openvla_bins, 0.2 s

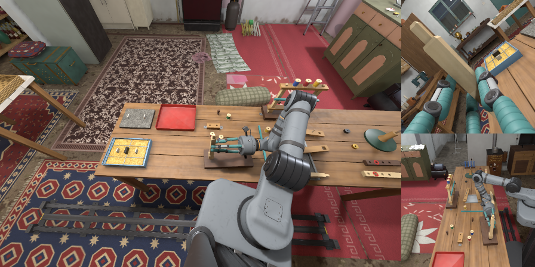R 65 65 705, -100 3 -1, -3 -86 52, 33. Base. Camera 855, 0 -52 -86

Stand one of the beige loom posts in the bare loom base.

128 130 135 128 126 129 48 128 128 128
